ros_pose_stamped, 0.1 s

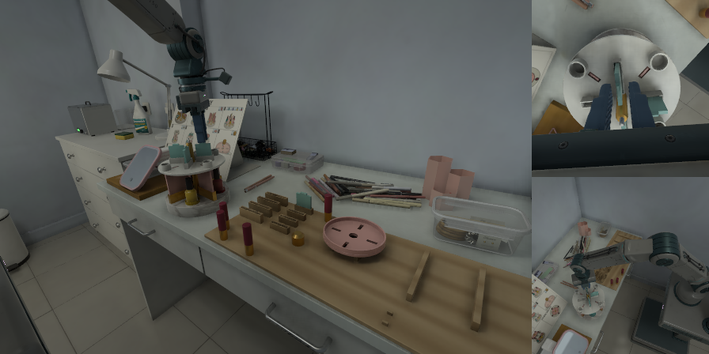R 612 203 197, 1 -1 -100, -79 -62 0, 18. Base. Camera 177 -368 349, 72 59 -37, 61 -79 -7
pose: {position: {x: 0.6119, y: 0.2026, z: 0.1970}, orientation: {x: 0.900, y: -0.436, z: 0.008, w: 0.003}}
gripper: {position: 0.0181}
base: {forward: 0.0000, left: 0.0000, turn_left: 0.000}

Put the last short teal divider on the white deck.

pose: {position: {x: 0.6201, y: 0.1736, z: 0.2188}, orientation: {x: 0.882, y: -0.471, z: 0.008, w: 0.003}}
base: {forward: -0.0001, left: 0.0000, turn_left: 0.000}
